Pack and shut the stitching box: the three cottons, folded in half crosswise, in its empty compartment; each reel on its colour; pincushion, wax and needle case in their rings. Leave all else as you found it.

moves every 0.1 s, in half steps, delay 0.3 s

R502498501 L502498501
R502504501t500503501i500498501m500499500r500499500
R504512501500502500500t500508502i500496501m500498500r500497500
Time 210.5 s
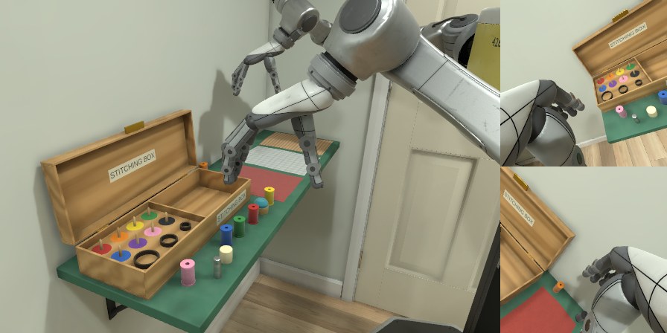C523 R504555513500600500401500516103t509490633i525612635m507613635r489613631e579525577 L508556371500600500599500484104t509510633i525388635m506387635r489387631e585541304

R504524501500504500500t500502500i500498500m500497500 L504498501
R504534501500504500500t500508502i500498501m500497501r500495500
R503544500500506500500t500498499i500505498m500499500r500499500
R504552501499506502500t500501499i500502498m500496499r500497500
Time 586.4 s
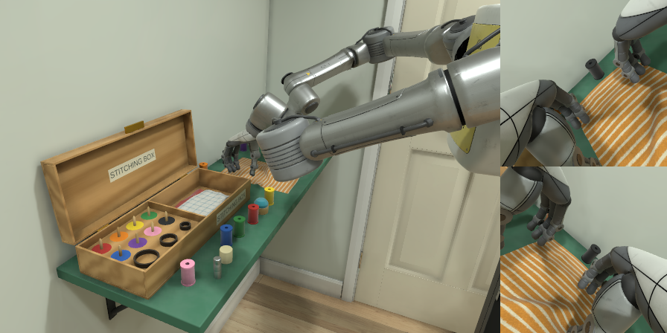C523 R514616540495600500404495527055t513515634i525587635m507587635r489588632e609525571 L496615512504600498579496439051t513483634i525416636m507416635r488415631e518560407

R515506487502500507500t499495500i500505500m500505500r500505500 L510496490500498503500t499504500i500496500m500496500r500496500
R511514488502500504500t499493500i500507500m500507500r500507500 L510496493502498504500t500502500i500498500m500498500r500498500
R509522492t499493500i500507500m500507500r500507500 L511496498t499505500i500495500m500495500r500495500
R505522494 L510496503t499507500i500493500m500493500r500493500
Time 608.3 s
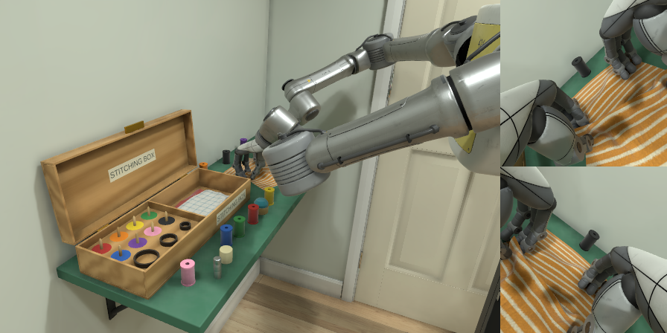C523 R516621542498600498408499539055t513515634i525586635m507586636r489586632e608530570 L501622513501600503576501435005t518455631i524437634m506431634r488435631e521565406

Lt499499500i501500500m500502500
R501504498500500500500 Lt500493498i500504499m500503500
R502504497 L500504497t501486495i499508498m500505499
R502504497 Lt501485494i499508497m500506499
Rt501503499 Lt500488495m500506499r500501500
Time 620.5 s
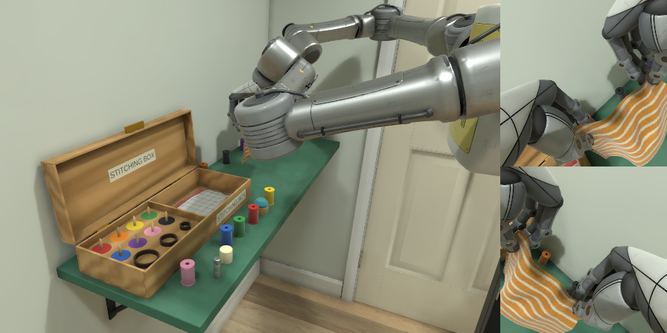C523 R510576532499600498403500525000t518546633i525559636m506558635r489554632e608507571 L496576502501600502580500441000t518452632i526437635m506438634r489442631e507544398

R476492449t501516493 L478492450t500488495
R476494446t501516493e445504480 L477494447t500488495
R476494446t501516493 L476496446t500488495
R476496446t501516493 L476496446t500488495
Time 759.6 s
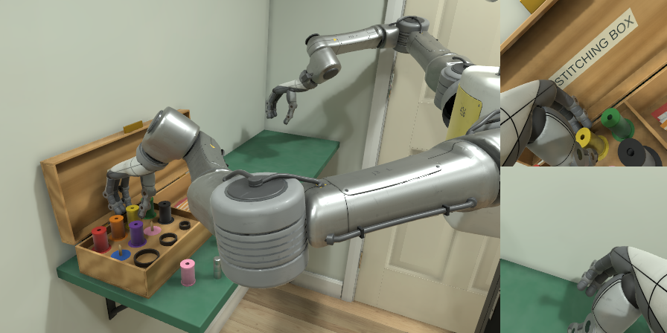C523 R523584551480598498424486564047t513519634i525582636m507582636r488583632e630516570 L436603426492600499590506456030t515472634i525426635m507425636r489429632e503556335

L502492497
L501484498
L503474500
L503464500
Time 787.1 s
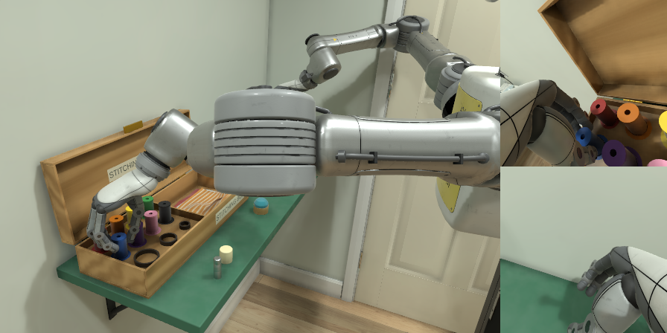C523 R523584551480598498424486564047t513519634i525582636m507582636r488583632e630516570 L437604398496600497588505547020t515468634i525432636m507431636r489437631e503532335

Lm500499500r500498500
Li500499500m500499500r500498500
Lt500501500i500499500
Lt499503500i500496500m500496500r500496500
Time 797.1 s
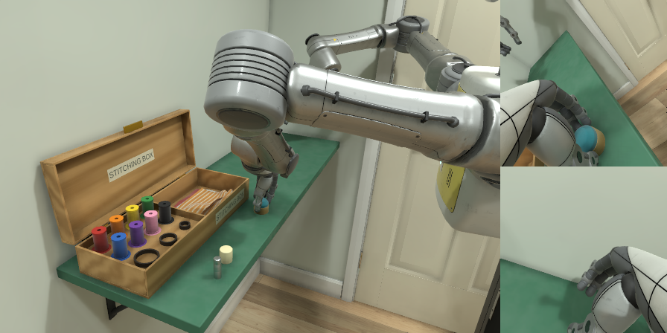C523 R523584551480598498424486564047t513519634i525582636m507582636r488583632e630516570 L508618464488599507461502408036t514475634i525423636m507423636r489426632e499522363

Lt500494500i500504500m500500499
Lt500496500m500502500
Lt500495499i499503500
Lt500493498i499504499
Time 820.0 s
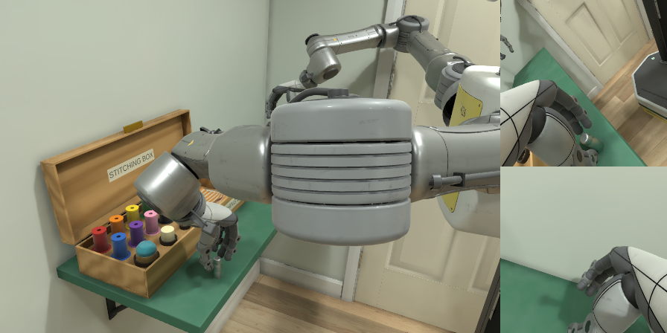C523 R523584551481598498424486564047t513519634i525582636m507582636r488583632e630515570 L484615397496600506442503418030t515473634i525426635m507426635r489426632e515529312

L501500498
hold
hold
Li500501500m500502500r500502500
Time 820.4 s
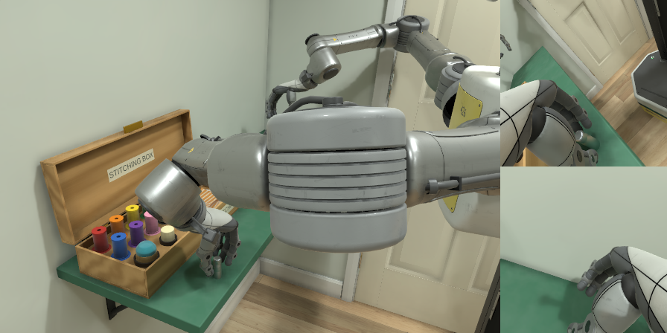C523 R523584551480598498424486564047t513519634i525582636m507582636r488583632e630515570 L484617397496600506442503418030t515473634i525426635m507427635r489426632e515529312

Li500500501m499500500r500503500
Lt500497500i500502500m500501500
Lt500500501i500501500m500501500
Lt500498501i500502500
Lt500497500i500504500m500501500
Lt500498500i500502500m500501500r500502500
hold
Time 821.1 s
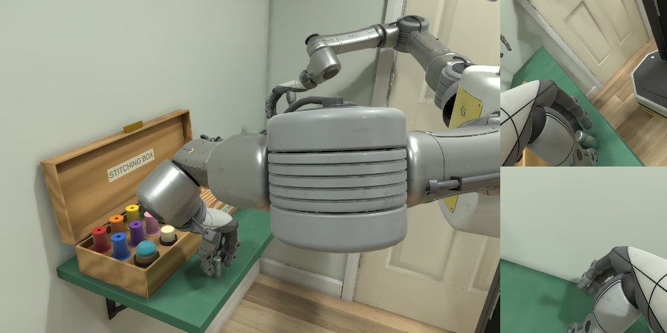C523 R523584551481598498424486564047t513519634i525582636m507582636r488583632e630515570 L484617397496600506442503418027t515472634i525428636m507428635r489429632e515529312

L500500500t500495499i500502499m500501500r500502500
Lt500498500i500501500m500501500
Lt500498500i500501500
L503498500t500495499i500503500m500502500r500505500
Lt500498500i500502500m500503500r500504500
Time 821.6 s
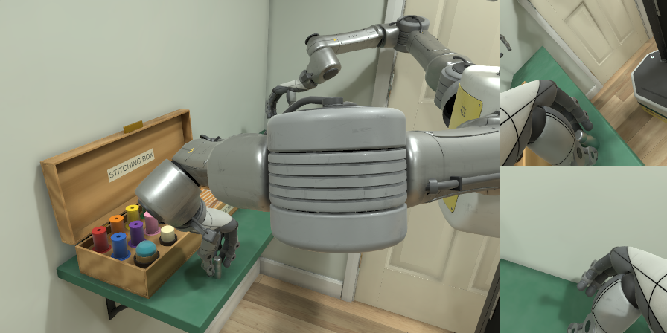C523 R523584551480598498424486564047t513519634i525582636m507582636r488583632e630515570 L484617397496600506442503418020t516467634i525431635m506429635r489431632e515529312

Lt501497500i500504500m500505500r500506500
Lt500498501i500504500m500505500r500505500
Lt500497500i500505500m500505500
Lt501496500i500504500m500505500
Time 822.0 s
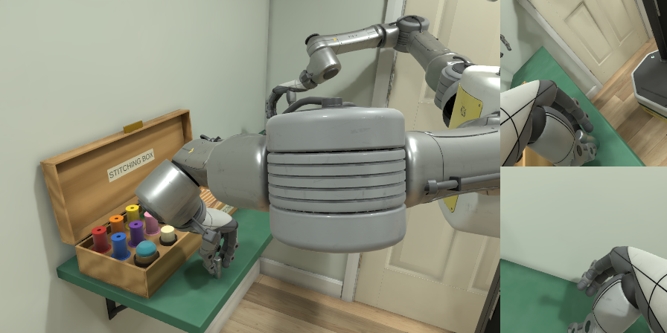C523 R523584551481598498424486564047t513519634i525582636m507582636r488583632e630515570 L484617397496600506442503418014t516464634i525434635m506433635r489436632e515529312

Lt500496498i500501499m500500499r500502500
Lt501492497i499502498m500501498
Lt501489496i499504498m500502498
Lt501491497
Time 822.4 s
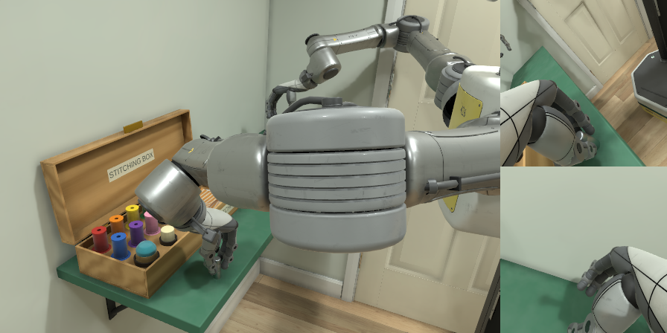C523 R523584551480598498424486564047t513519634i525582636m507582636r488583632e630515570 L484617397496600506442503418009t516463635i525438635m507436636r489440632e515529312

Lt500495499i500504499
Lt500496499
Lt500495499i499503499
L501496498t500494498
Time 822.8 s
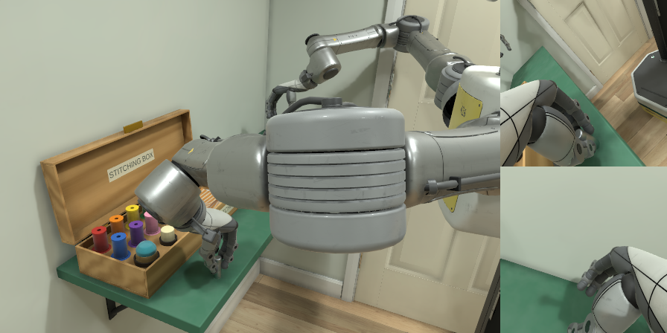C523 R523584551481598498424486564047t513519634i525582636m507582636r488583632e630515570 L484617397496600506442503418008t517461633i525438635m507435635r489441632e515529312

L501488498
L501478498t500494498
L503466500t500495498
L502454501t500495499
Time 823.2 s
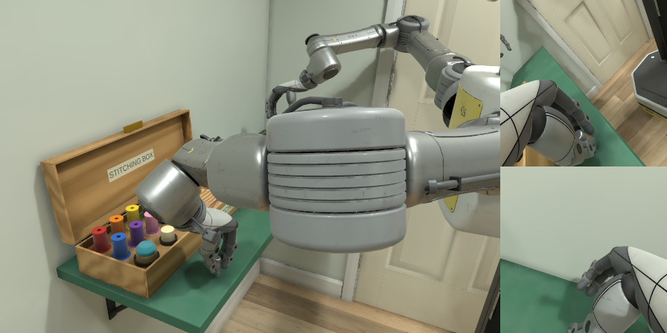C523 R523584551481598498424486564047t513519634i525582636m507582636r488583632e630515570 L484616397496600506442503418008t517461634i525438635m507435635r489441632e515529312

L498446506t500495499e502478504
L493442512t500495499e499474512
L485442519t500494498
L482448527t500494498
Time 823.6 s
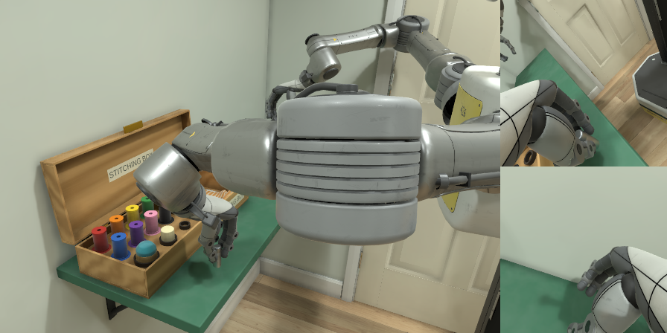C523 R523584551480598498424486564047t513519634i525582636m507582636r488583632e630515570 L484607397496600506442503418008t517461634i524438635m507435635r489441632e517525311

L477460533t500495498
L472472539t499495498
L468486546t499495499
L465496549t499495499e466506555
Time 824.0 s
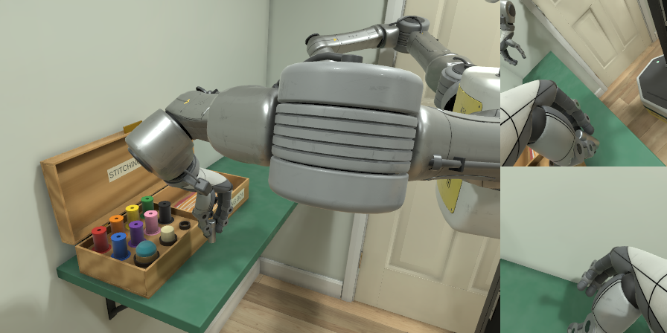C523 R523584551480598498424486564047t513519634i525582636m507582636r488583632e630516570 L480596403496600506442503418008t517461634i524438635m507435635r489441632e515522315

L464500550t499494498e466508557
L464500550t499493498m500503499e469512557
L465506549t499492498i500504499e471516558
L468510546t499491498m500504499e475516556
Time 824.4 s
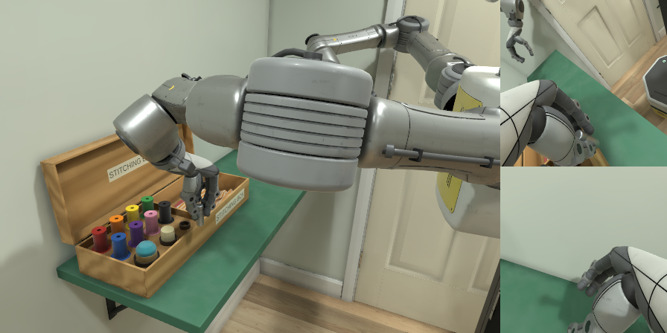C523 R523584551481598498424486564047t513519634i525582636m507582636r488583632e630515570 L472595413497600506442503419008t517461634i524438635m507435635r489441632e508523326

L475518533t499491497i499505498
L484524518t499491497m500505498r500501500
L492522507502498501500t499493498i499504499
L499514502t499495498i500503499
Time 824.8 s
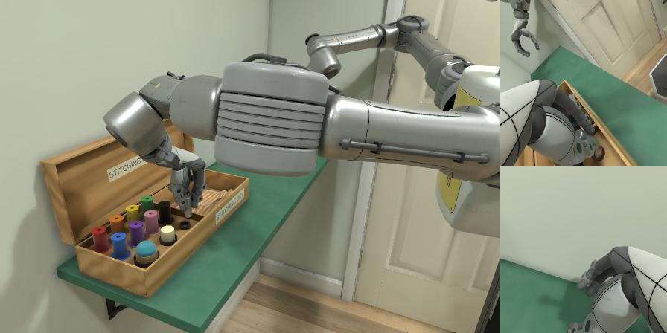C523 R523584551481598498424486564047t513519634i525582636m507582636r488583632e630516570 L465598423497600506442503419007t517460634i525438635m507435635r489441632e503526337

L501506498t499495498
Lt499494498
Lt499493499i499502500m500504499
Lt499493499
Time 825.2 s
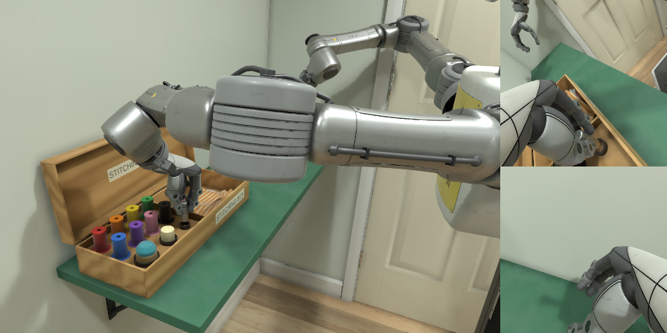C523 R523584551480598498424486564047t513519634i525582636m507582636r488583632e630516570 L464601424497600506443503418008t517462634i525439635m507436635r489442632e502528338

Lt499493498
Lt499493498i499503499
L501500498t499493498
L501502498t499494498
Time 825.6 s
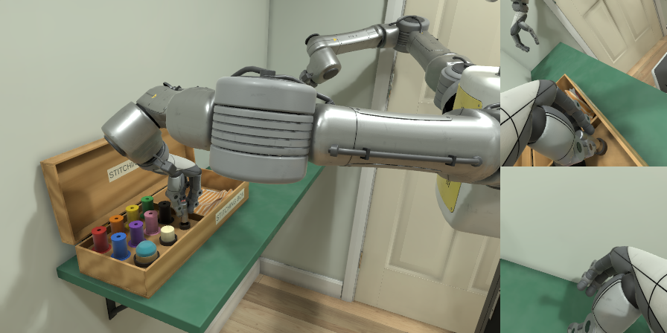C523 R523584551480598498424486564047t513519634i525582636m507582636r488583632e630516570 L464601424496600506443503418008t517461634i525438635m507436636r489442632e502528338

L503502500t499493498
L503502500t499493498i500503499
L501504498t499493498
L501504498t499493498
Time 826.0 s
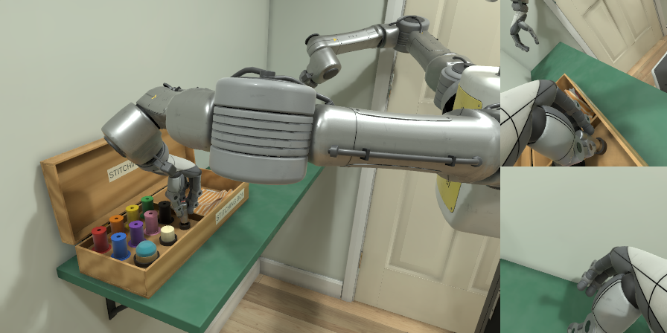C523 R523584551480598498424486564047t513519634i525582636m507582636r488583632e630516570 L464602424496600506443503418008t517461634i524438635m507436636r489442632e502529338

L501504498t499493498
L501504498t499493498
L501504498t499493498
L501504498t499493498
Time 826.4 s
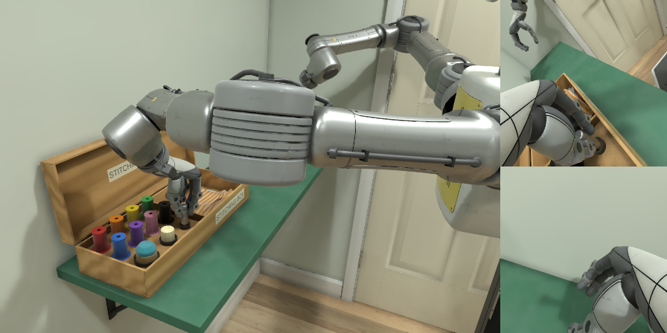C523 R523584551480598498424486564047t513519634i525582636m507582636r488583632e630516570 L464603424496600506443503418008t517461634i525438635m507436636r489442632e502529338

L501504498t499493498
L501504498t499493498
Lt499493498
L502502497t499493498
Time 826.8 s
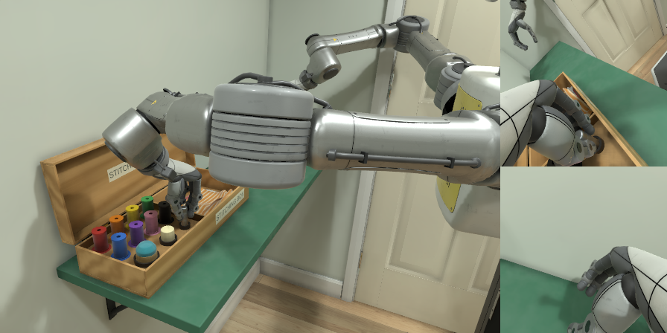C523 R523584551480598498424486564047t513519634i525582636m507582636r488583632e630516570 L464604424496600506443503418008t517461634i525438635m507436636r489442632e502530338

L504502498t499493498
Lt499493498
L501500498t499493498
Lt499493498
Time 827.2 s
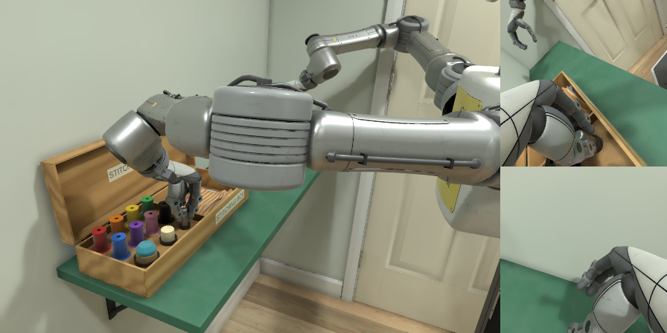C523 R523584551480598498424486564047t513519634i525582636m507582636r488583632e630516570 L464605424496600506443503418008t517461634i525438635m507436636r489442632e502531338

Lt499493498
Lt499493498
Lt499493498
Lt499493498
Lt499493498
Lt499493498
Lt499493498m499505498
Lt499493498
Lt499495498i500502499m500503498
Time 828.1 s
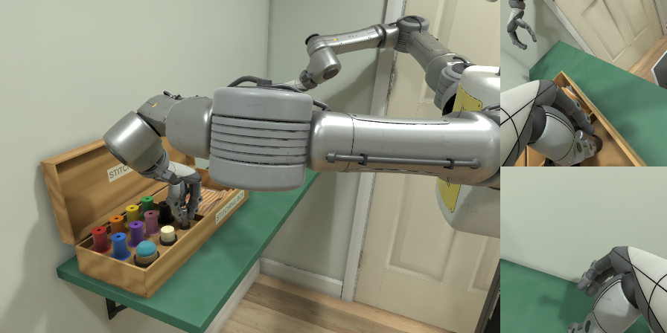C523 R523584551480598498424486564047t513519634i525582636m507582636r488583632e630516570 L464605424496600506443503418008t517461634i525438635m507436636r489442632e501531338

Lt500498500i500501500m501501500
Lt500501500i500499500m501499500
Lr500499500
Lt500501500i500499500m500499500r500498500
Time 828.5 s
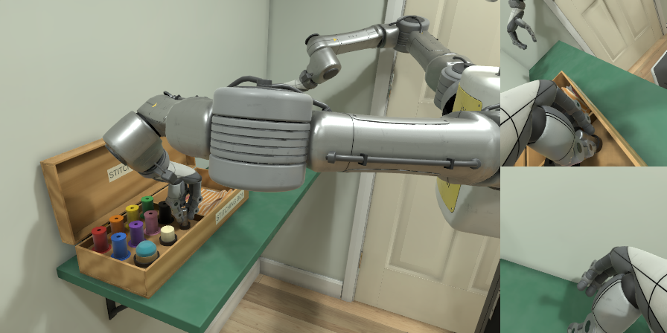C523 R523584551480598498424486564047t513519634i525582636m507582636r488583632e630516570 L464605424496600506443503418008t517462634i525438635m507436635r489442632e501531338

Lt500501500i500498500m500499500r500498500
Lm500499500r500498500
Lt499504500i500496500m500496500r500496500
Lr500496500
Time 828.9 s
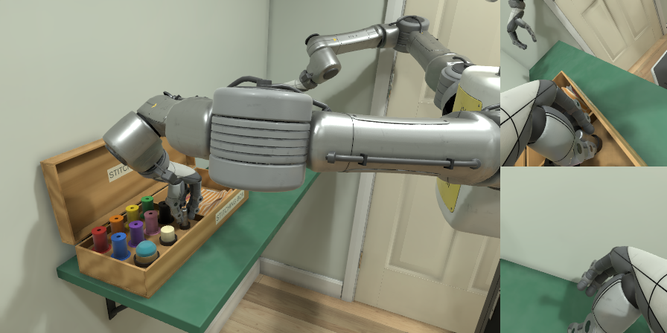C523 R523584551481598498424486564047t513519634i525582636m507582636r488583632e630516570 L464605424496600506443503418012t516463634i525437635m507434636r489440632e501531338

Li500497500m500499500r500494500
Lr500494500
Lt499503500i500496500m500498500r500492500
Lr500495500
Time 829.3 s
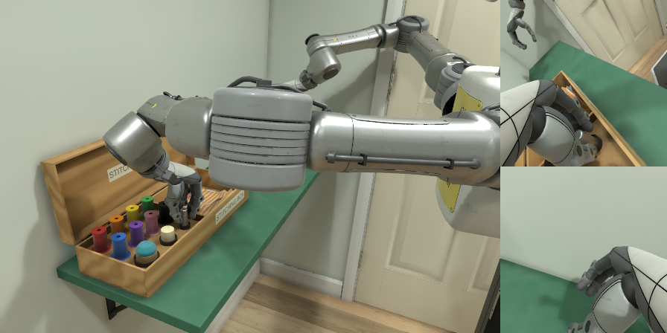C523 R523584551480598498424486564047t513519634i525582636m507582636r488583632e630516570 L464605424496600506443503418019t516467634i525433635m507431636r489435631e501531338

hold
hold
hold
hold
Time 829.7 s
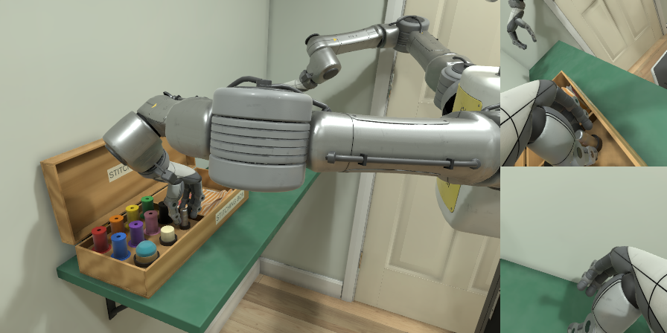C523 R523584551480598498424486564047t513519634i525582636m507582636r488583632e630516570 L464605424496600506443503418025t515470635i525429635m507429636r489428632e501531338

L501496498
L501492498t500501500
L502480497i500499500m500499500r500499500
L502468497e502482504
L501454498
L501450498
L501466498
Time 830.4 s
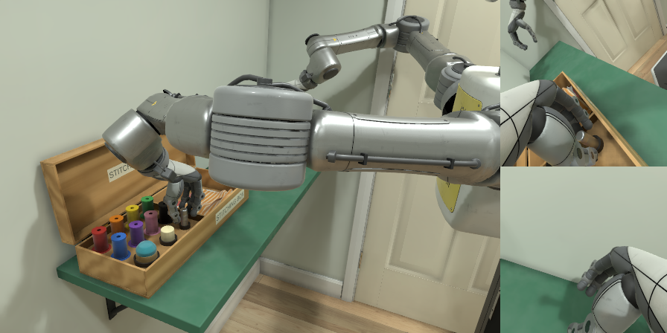C523 R523584551481598498424486564047t513519634i525582636m507582636r488583632e630516570 L464603424496600506443503418026t515470634i525428635m507428636r489427632e502529338

L501488498
L501498498
hold
hold
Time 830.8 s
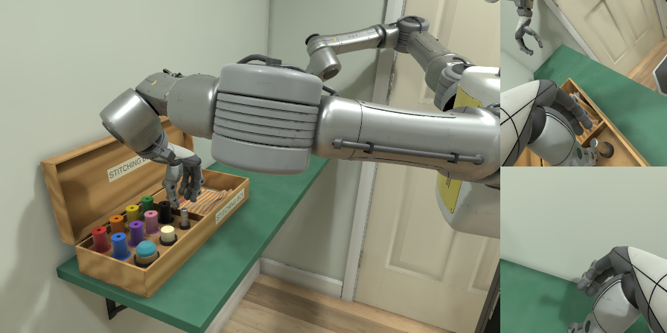C523 R523584551480598498424486564047t513519634i525582636m507582636r488583632e630516570 L464595424496600506443503418026t515471634i525428635m507428636r489427632e503526338

L503498500500496500500
L503496500500490500500
L501494498500482500500
L503492500498478499500
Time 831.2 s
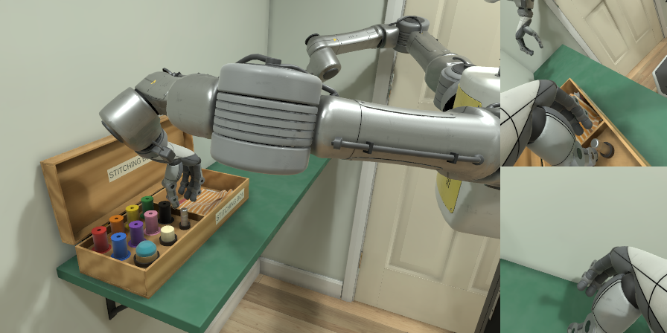C523 R523584551480598498424486564047t513519634i525582636m507582636r488583632e630516570 L464595424496600506444503417026t515471634i525428635m507428636r489427632e503525337

L502490501498472499500e506482492
L502490501498468499500e509474492
L503490502498466499500
L503490502498466499500i500501500m499501500r500501500
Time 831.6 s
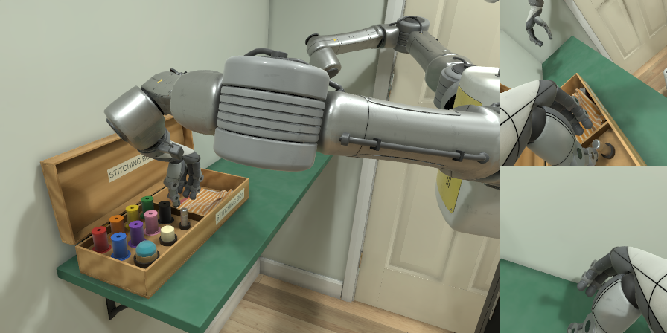C523 R523584551480598498424486564047t513519634i525582636m507582636r488583632e630516570 L463594424496600504458502409026t515471634i525428635m507428636r489427632e504522335

L502488501500468500500
L502490501500468500500
L500490503501466498500
L498488506501466498500e510462507
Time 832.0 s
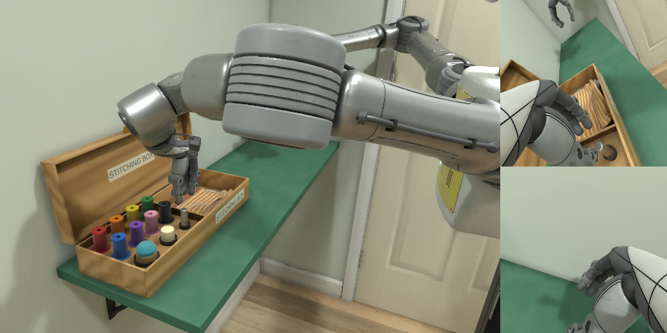C523 R523584551481598498424486564047t513519634i525582636m507582636r488583632e630516570 L464592425497600502481502402026t515471634i525428635m506428636r489428632e507516332

L498488506500468500500
L498488509500468500500t500499500r500501500
L500488507500466500500
L498488506500466500500i500501500m500501500
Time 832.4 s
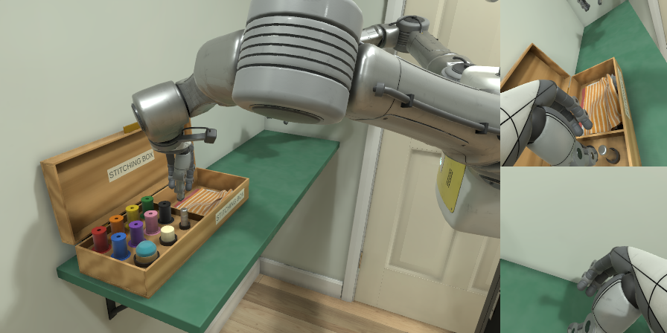C523 R523584551480598498424486564047t513519634i525582636m507582636r488583632e630515570 L463590426498600501506502400026t515471634i525429635m506429636r489428632e509508333

L498488506500466500500
L497488508500466500500t500499500
L498488506500466500500e514456538
L500488507500468500500e505484516
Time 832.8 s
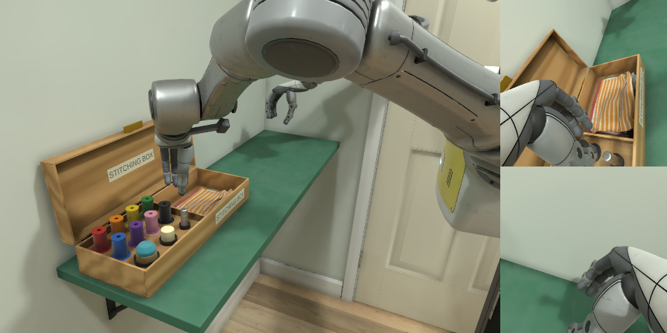C523 R523584551481598498424486564047t513519634i525582636m507582636r488583632e630516570 L462588428498600501531501405024t515470634i525429635m506429636r489429631e513497338

L500490507501466498500e495512494
L498490506503466500500i500501500m500501500r500501500e489528482
L496490505503466500500e487530485
L495488506503466500500e489520494
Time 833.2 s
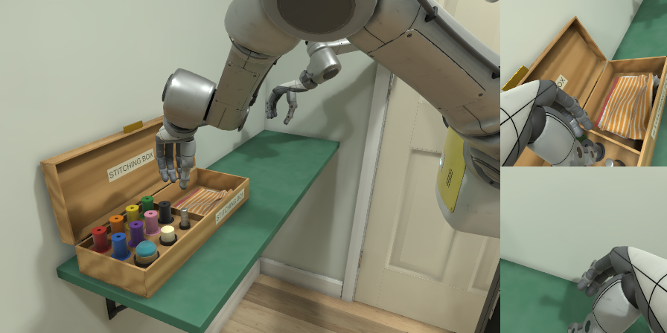C523 R523584551480598498424486564047t513519634i525582636m507582636r488583632e630516570 L462585430499600500553501415023t515469634i525430635m506430636r489429631e514492341

L494482508503470502500
L492476511507472508500
L485464516511476516500
L481458518513480520500
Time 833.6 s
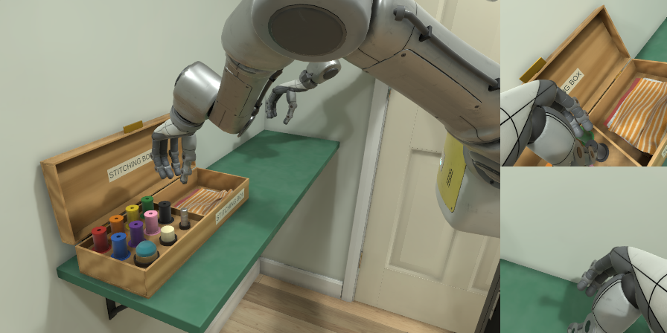C523 R523584551480598498424486564047t513519634i525582636m507582636r488583632e630515570 L460583432499600501572502431022t515469634i525431635m506430636r489430631e513496339

L478452519516484522500
L476450522516484525500
L476450522516482525500
L475452523516484525500e487516513
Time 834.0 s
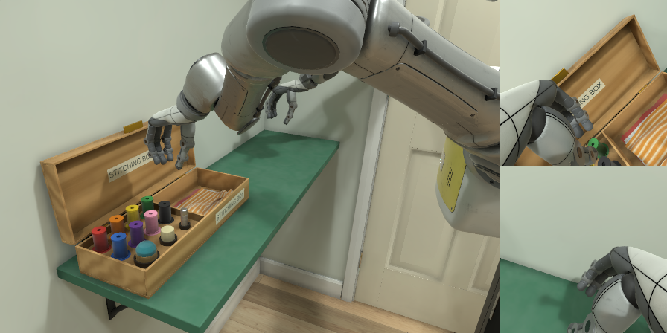C523 R523584551480598498424486564047t513519634i525582636m507582636r488583632e630515570 L455574437485598509581518444022t515469634i525431635m506430636r489430631e512500337

L472456524516486525500
L469460524515486527500
L462472526513490525500
L455482529512496524500
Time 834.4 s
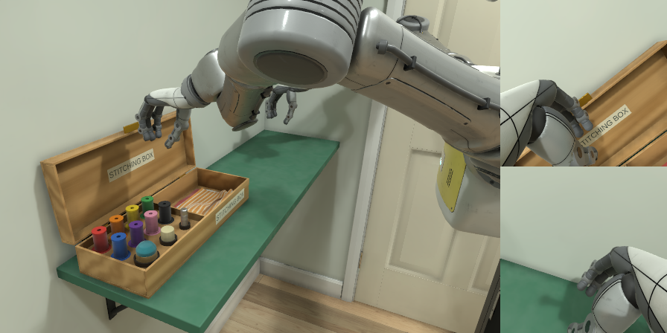C523 R523584551480598498424486564047t513519634i525582636m507582636r488583632e630515570 L449564442466592517582538457022t515469634i525431635m506431636r489430631e509503339

L458494526510498520500
L464500520506498515500e482530527
L475500513504500508500e489516522
L484498508
